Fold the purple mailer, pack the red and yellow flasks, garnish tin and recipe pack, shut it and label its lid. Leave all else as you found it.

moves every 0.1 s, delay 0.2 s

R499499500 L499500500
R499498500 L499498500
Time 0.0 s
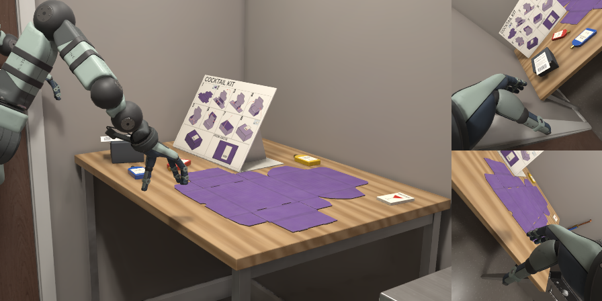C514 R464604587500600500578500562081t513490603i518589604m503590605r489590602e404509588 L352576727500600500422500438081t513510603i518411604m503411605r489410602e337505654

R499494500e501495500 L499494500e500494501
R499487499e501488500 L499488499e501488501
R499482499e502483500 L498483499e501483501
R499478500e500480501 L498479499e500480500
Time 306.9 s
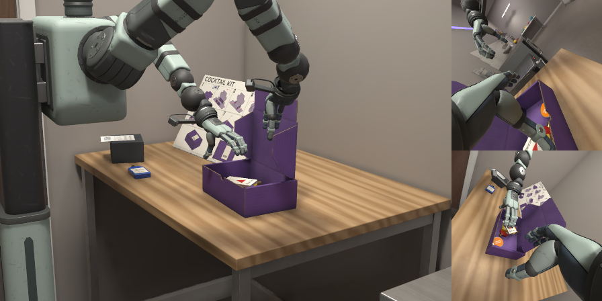C514 R529567592483598513508489599071t513498604i518581606m504581605r489581602e499484514 L499600629517597480437526573081t513531589i518390589m503389591r489390588e439518699

R514460498505518508500e495519474
R511465495505516507500e495517479
R508470494504513507500e496514484
R505477494504510505500e498511489
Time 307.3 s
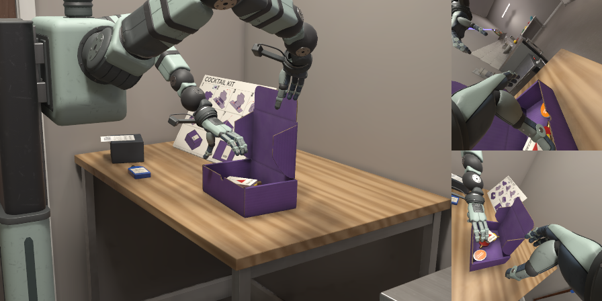C514 R536550593476593527538484591071t513498604i518581606m504581605r489581602e496492502 L499600629517597480437526573081t513531589i518390589m503389591r489390588e439518699

R503486495503507503500e498507493
R500493498e500503498
hold
hold
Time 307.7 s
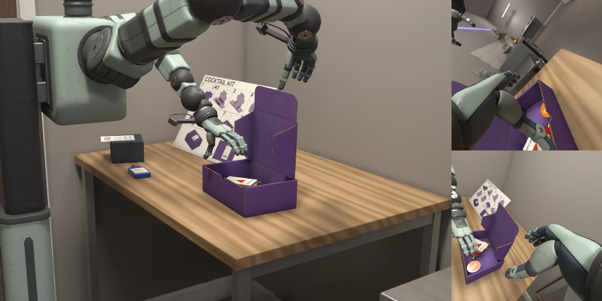C514 R539541591474590535552482584071t513498604i518581606m504581605r489581602e495496498 L499601629517597480437526573081t513531589i518390589m503389591r489390588e439518699

hold
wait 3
R497498501
hold
hold
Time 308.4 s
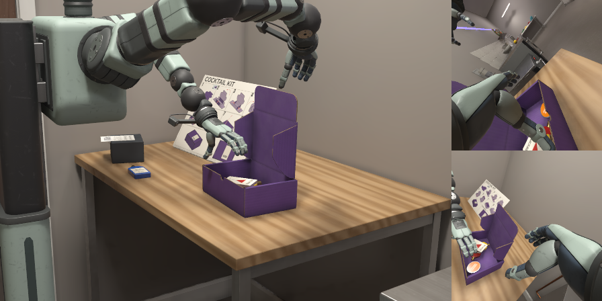C514 R539541591474590535552482584071t513498604i518581606m504581605r489581602e495496498 L499600629517597480437526573081t513531589i518390589m503389591r489390588e439518699

hold
R503504522500504500500t500503500i500499499m500497500r500497500 L501501501495495500500
R507509543500507500500t500506500i500496499m500494500r500495500 L503503502489490499500
R508510553499508500500i500493500r500495500 L504504504487488499500
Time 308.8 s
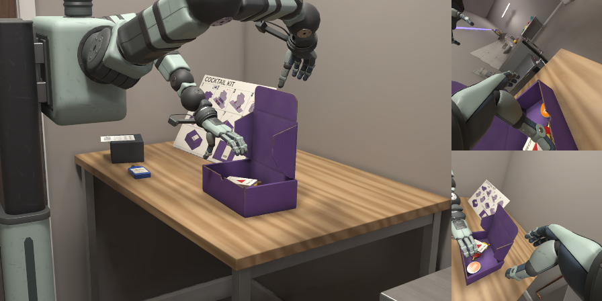C514 R539541592474590535553482583071t513498604i518581606m504581605r489581602e496494500 L499600629517596480437527573081t513531589i518390589m503389591r489390588e439519700

R509508554500509500500t500505500i500494500m500495500r500495500 L505503504487488499500
R509506551500508500500t500505500i500494500m500495500r500495500 L507500504487488499500
R509504549500508499500t500505500i500497500m500499500r500496500 L509498504487488499500
R509502551501508499500t501519499i500490500m500495500r500497500 L510498505487488499500
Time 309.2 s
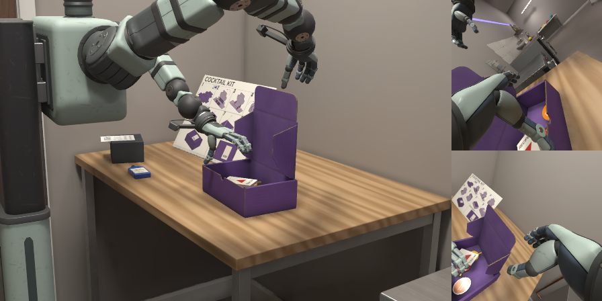C514 R544545615478590537562484576057t513504604i518573605m504575605r489575602e505488520 L502602630523591465425540554081t513531589i518390589m503389591r489390588e434528703

R509502551501508499500t500501500i500499500m500498500 L511497505487488499500
R509503552500508499500 L513497507486488499500
R509505550500507500500 L512498507487489499500
R508516544501505500500 L511498506487489499500
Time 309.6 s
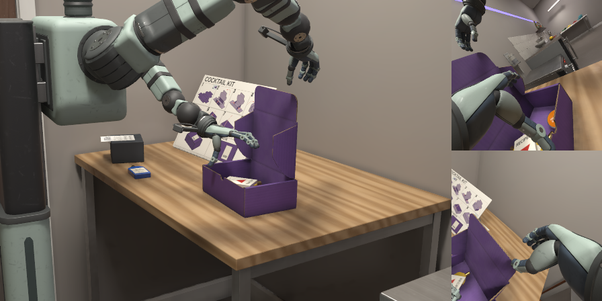C514 R548547637483590540571483569043t513514604i518568605m504571605r489571602e509487542 L507600632531582452418549530081t513531589i518390589m503389591r489390588e432536704

R506524533501504499500 L509498504487488499500
R503518518 L508499502487488499500
L506501502487489499500
L503502501487489499500e495524495
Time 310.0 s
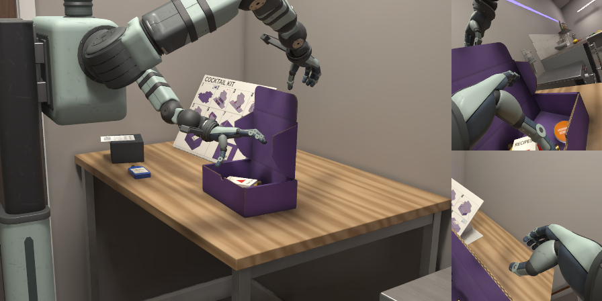C514 R552554656485590541575484564050t513508604i518570605m504571605r489571602e511493558 L513600634541571443415553505081t513531589i518390589m503389591r489390588e430544703

L502502500487488499500
L501503500487488499500
R499501500 L501505500487489499500
R499509499 L502508500488489499500
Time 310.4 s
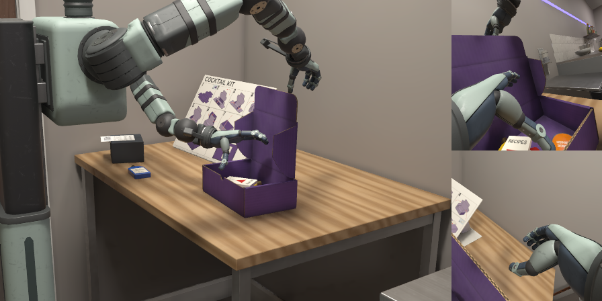C514 R552555656486590541576483563050t513508604i518570605m504571605r489571602e511493558 L515600635552558438417552479081t513531589i518390589m503389591r489390588e428554700

R498516498 L505510499490490500500
R491512494 L508511497494495500500
R483504490e502499489 L509512496
R480500488500500500500 L504513495
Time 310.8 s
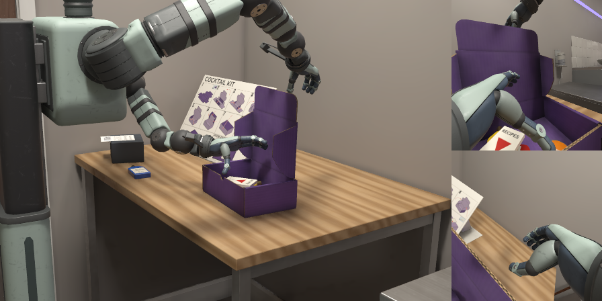C514 R551559655486590541575483563050t513508604i518570605m504571605r489571602e512495558 L518604635562548437422547459081t513531589i518390589m503389591r489390588e429562695

R479500488499500501500 L498512495
R479501488 L496507496
R479501489499500501500 L498502499
R479501489499500502500
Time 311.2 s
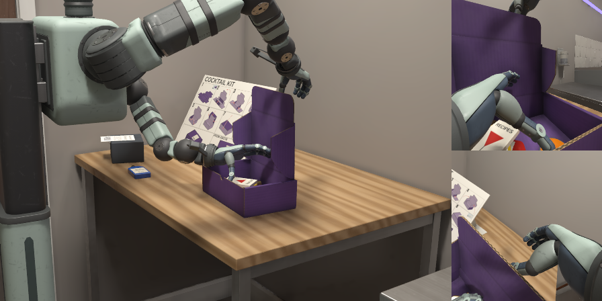C514 R543560651485590541576484563050t513508604i518570605m504571605r489571602e512492552 L519609633562547437422547459081t513531589i518390589m503389591r489390588e430565692

R480501489498500502500
R480504489498499502500
R481507490497500503500 Lr500498499
R482511490496500505500 Lr500497498
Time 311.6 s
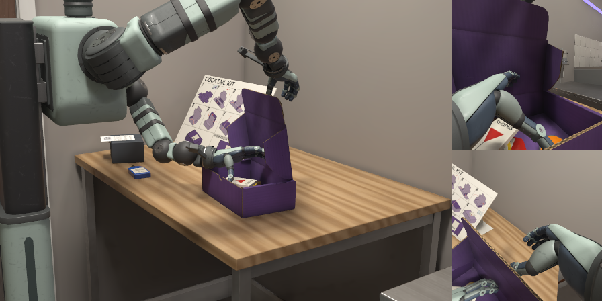C514 R534561646483591539576487564049t512509604i518570605m504571605r489571602e510489548 L519609633562547437422547458081t512531589i518390589m503389591r490391589e430565692

R483512491495500505500 Lt501502498
R484515492495500506500t500496500 Lr500496497
R485517493494500507500t500495500 Lt502504497r499496497
R487519493494500507500t499494500 Lm500494497r499496497
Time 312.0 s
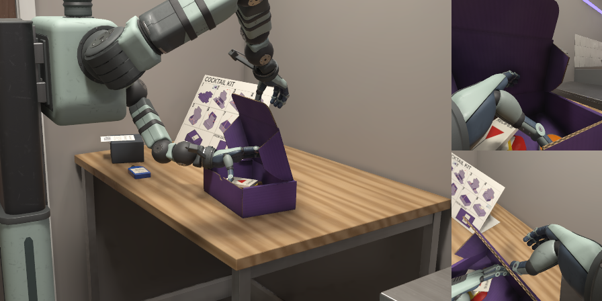C514 R527566642477591534577496564047t513511604i518570605m504571605r489571602e510489548 L519609633562547437422547458081t511529591i518390590m504393593r490391589e430566692

R489520494495500506500t499493500 Lt502506496m500493496
R492523495494500506500t498492500 Lt503507495i500497499m500491495r500496497
R494523496494500505500e506514510 Lt503508493i500496498m500490494
R496521498499499500500t497493500e507515504 Lt503509492m500489493
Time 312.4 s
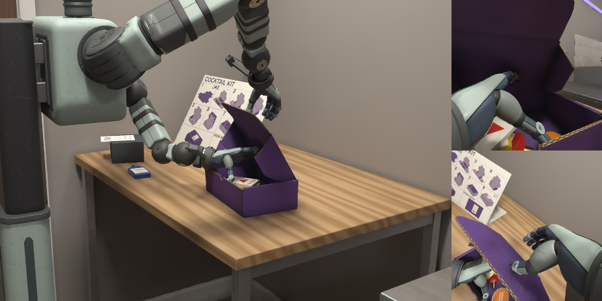C514 R522574639466591525576511564048t514510604i518570605m504571605r489571602e511491551 L519610633562547437422547458081t511527593i517393592m503395594r489389587e430566692

R499518499504499495500t497494500 Lt504512489i501494495m500487491
R501517499505500495500 Lt504515487i501492494m500486491r500498499
R503516499503500496500t496497500 Lt503517484i501491493m500484489r500499499
R505515501500500499500 Lt505519482i502489492m500483488
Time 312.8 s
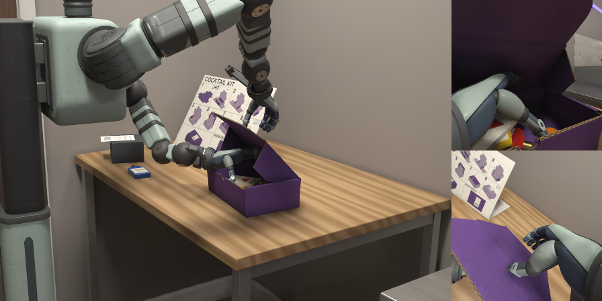C514 R522580640468591526576508564052t515506604i518570605m504571605r489571602e513495552 L518611633561548437422546459081t510522596i517395593m503396595r489388587e430566692

R506515503497500502500t494499500 Lt505521480i503488491m501482487
R507515504496500504500 Lt506523478i503487490m501481486r501500500
R507514504496500504500t493501500 Lt506524477i503486489m501479485
R504512502t492505501 Lt507525475i504485488m501478484
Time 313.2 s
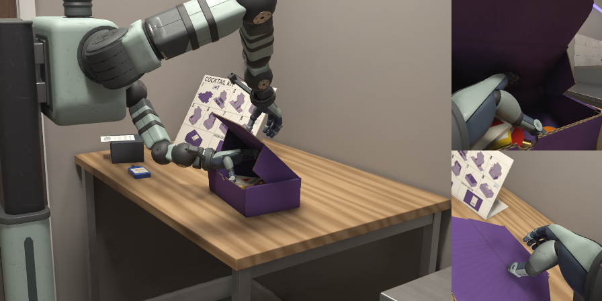C514 R525584641465590525576512564057t516501604i518570605m504571605r489571602e514498555 L519611632561548437421546459081t510521595i516396593m503397595r489388587e430566692

Rt490509500 Lt508526473i505484487m502477483r501500500
Rt490513500 Lt508527471i505483486m503476482
Rt489516500 Lt509528469i506482485m503475480
Rt489517500 Li506481484m503475479r501500501
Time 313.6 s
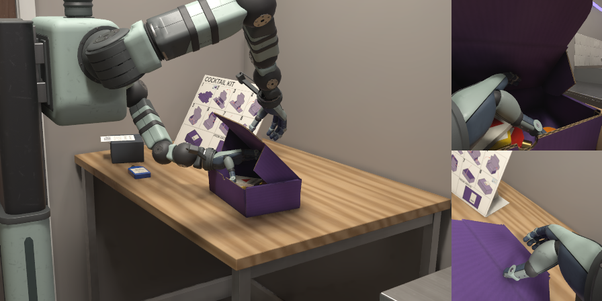C514 R527585642462590522575516564061t517497604i518570605m504571605r489571602e514499557 L519611632561548437421546458081t509521595i515396593m502396595r489388587e430566692

R498510498t488519499 Lt510528468i507480483m504474478
Rt488520499 Lt511528468i508480482m504474477r500501500
Rt487522499 Lt512528468i508480481m505473477
Rt487523498 Lt513528467i509479479m505473475
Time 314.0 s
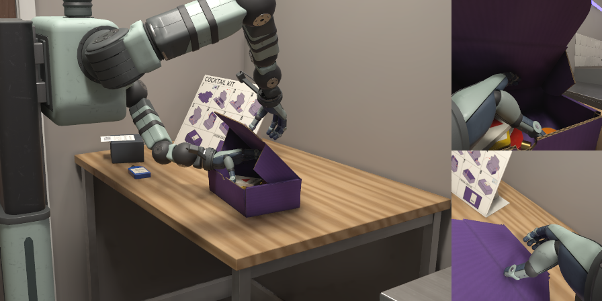C514 R527584642461589522575517564059t516500604i518570605m504571605r489571602e514499557 L519611632561547436421545458081t507522595i515395593m502395594r490388588e430566692

R499508499t487524498 Lt514528467i510479479
R500503499t487525497 Li510478478m506474475
R502501500t487524497 Li511479479
R504500500t487522497 Li511481479m507477477
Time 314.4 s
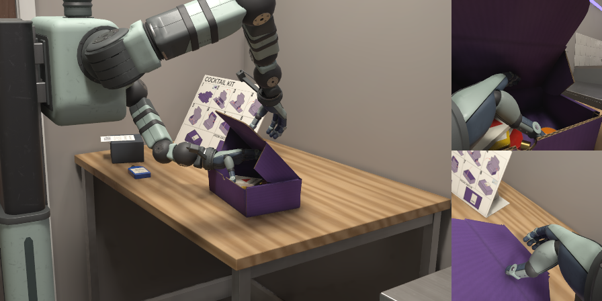C514 R527582642461589522575517564053t515505604i518570605m504571605r489571602e514497557 L519610632561547436421545458081t506523594i516392591m502391592r490389587e430566692

R506498502t487520497 Lt513527468
R508496503t487516497 Li512484480m507481481
R507488505t494495501 Lt514521473i505492486m503488487
R510485505t496489502 Li503495491m500491492
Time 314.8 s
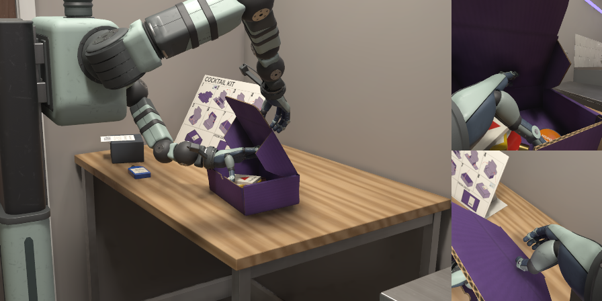C514 R530579644462590522575516564027t505532600i518570605m504571605r489571602e513496557 L519609632562546436422547458081t504530588i524380582m509378580r490389587e430566692

R514482507t498485502 Lt512519475i501499496m498494495
R517479509t502484502 Li492509509m497497498
R519478511t505485502 Lt511519476i491513512m496500501
R518480511t509488502 Li492512511m496503504
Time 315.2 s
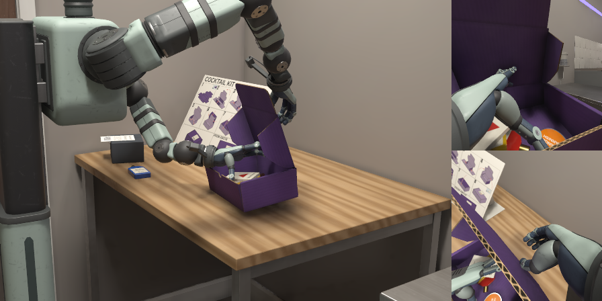C514 R535572647463590522575515564038t501521602i518570605m504571605r489571602e511494560 L519609633562546437422548458081t506531587i527376576m509373577r490389587e430565692

R511487506t509494501 Lt510519476i497506505m496506506
Lt509519476m496508507
Rt503500500 Lt509519477m496508507
Lm497510508
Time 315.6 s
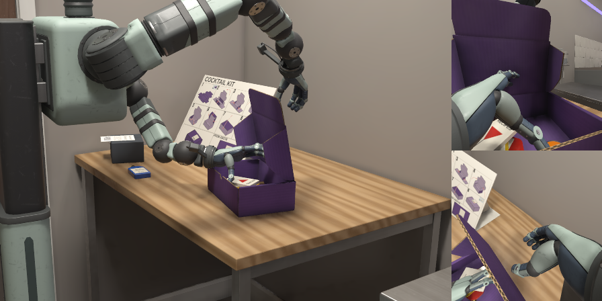C514 R542566650463590522575515564051t510508604i518570605m504571605r489571602e510493563 L519609633562547437422547458081t508531587i518389589m505378582r490389587e430565692

Lm499508506
Lt505518477m501505503
R500500499 Lt503518478
R501500498 Lt502518478
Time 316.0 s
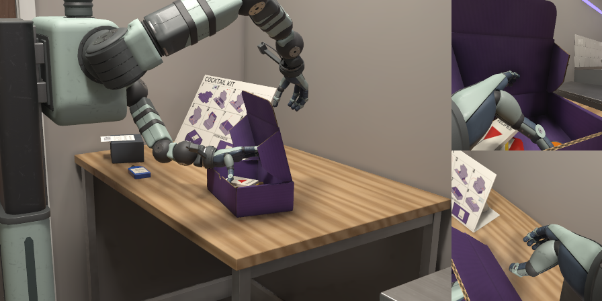C514 R542566650463590523576515564050t512508604i518570605m504571605r489571602e510493563 L519609633562547437422547459081t513532587i518389589m502389590r490389587e430565692

hold
hold
hold
R493495493503504495500 Lt500503500i500504504m500503503r500503503
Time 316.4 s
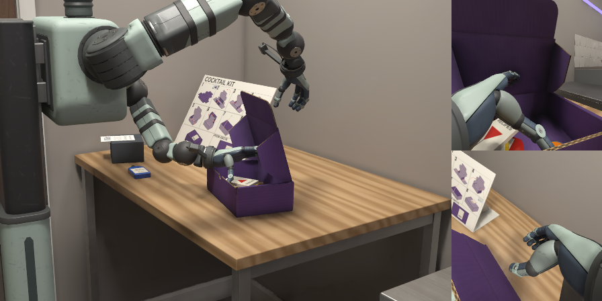C514 R542566650463590523576514564050t512508604i518570605m504571605r489571602e511494562 L519609633562547437422547459081t513532587i518389589m503390591r490389587e430565692

R487491487506507490500 L499498499t500497505i500506505m500505504r500505505
R483488484508508489500 L499490499t499495505i500506505m500505504
R483488483508508489500 L498483499500499499500i500504503m500504503r500504503
R485489484508508489500e498492480 L495480497499499497500t500497502
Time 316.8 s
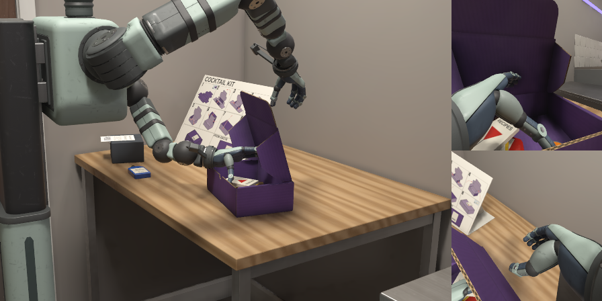C514 R538563646476592532582501558050t512508604i518570605m504571605r489571602e510489554 L519608633562547437422547459081t513529592i518395594m503394594r490393591e430564693

R486490486508508489500e498495484 L491479495499499494500t500498502
R491493492505505493500 L487478493499498491500t500499501i500501500
L486479493499498491500t500497502i500504502m500502501e492509498
L493483496499499494500t500499500i499500500m500500501
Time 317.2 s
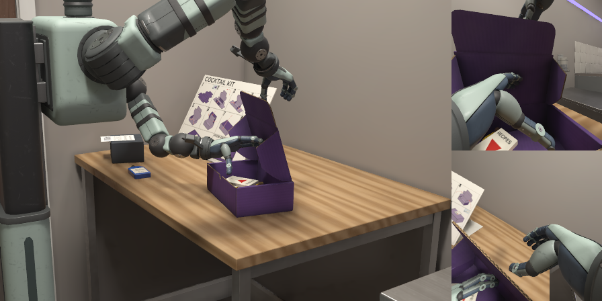C514 R534559641494590543586483548050t512508604i518570605m504571605r489571602e508485547 L516598631567541438427553456081t513526594i518397595m503396596r490396593e429564694

R498501500 L501488500i500499499
R494503498 L503493500m500499500
R489504496499500501500
R487505495498500503500
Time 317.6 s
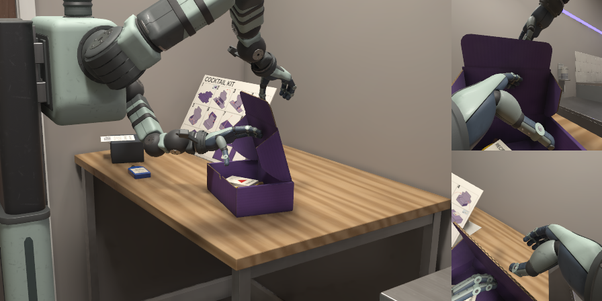C514 R533560641494590543586483548050t512508604i518570605m504571605r489571602e508485547 L515593630570537438430556455081t513525594i518397595m503396597r490396593e427564694

R486506496497500506500
R488507497496500507500
R489509497496500507500t501499500
R490510496496500507500
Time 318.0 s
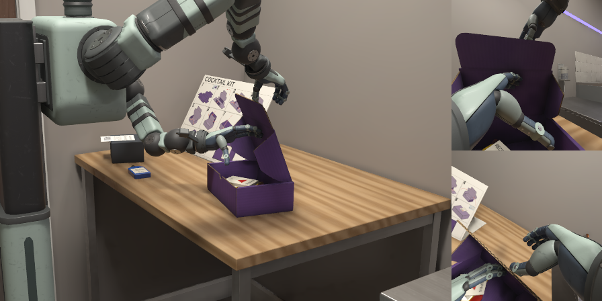C514 R527562639487591540587491548048t512510604i518570605m504571605r489571602e508485548 L515593630569537438430556455081t513525594i518397595m503398597r490397593e427564694

R490510496496500507500t501497500
R490511497497500506500 Li500499500m501497498
R490511497497500504500t500495500
R494507498498500502500t500494500 Li501497499
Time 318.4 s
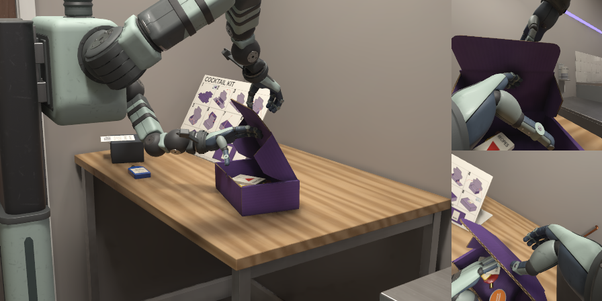C514 R523567638478591535588503548047t513511604i518570605m504571605r489571602e508485549 L515593630569537438430556455081t513525594i517399596m503398598r490396593e427565694

Rt499494501 Lm501496498
Rt499493501 Li501495498
hold
Rt498493500 Li502494497
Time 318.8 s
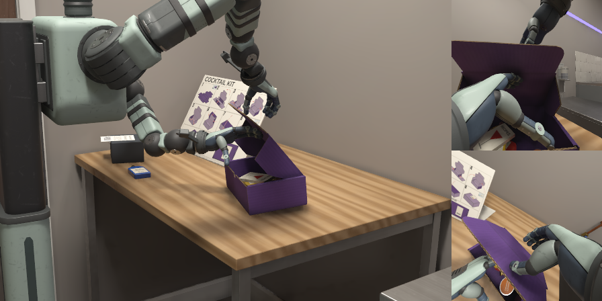C514 R522569637476591533587506548048t514510605i518570605m504571605r489571602e508486550 L515593630569537438430556455081t513525594i517399597m503397597r490396593e427565694

hold
Rt498493499 Lm501498499
R500499500 Li502494496
R502496500t498493499
R503494500 Li501494496
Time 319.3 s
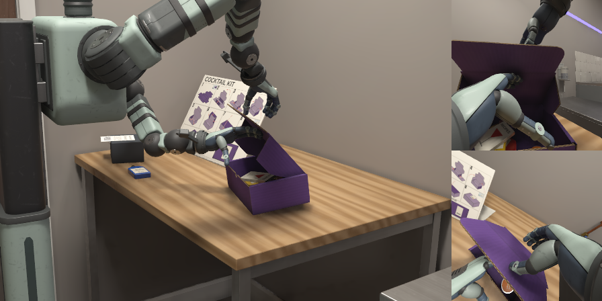C514 R522569637476591533587506548049t513509605i518570605m504571605r489571602e508486550 L515593630569537438430556455081t513525594i518399597m504396596r490396593e427565694

R504494501 Li501494496m499499500
R505494501 Lm499501501
R505492501 Li500495497m499502501
R506491502t499498500
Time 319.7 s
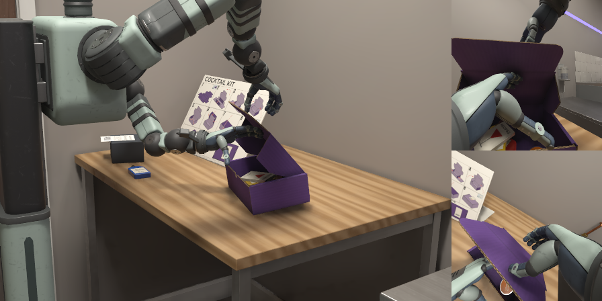C514 R524567638476591533587506548053t512505604i518570605m504571605r489571602e508485550 L515593630569537438430556455081t513525594i519396595m504394596r490396593e428564694

R507491502t500499500 Li500499499
R510489503t500502500 Li499503501
R511488504t501504500 Li499504502
R514487505 Li499504502
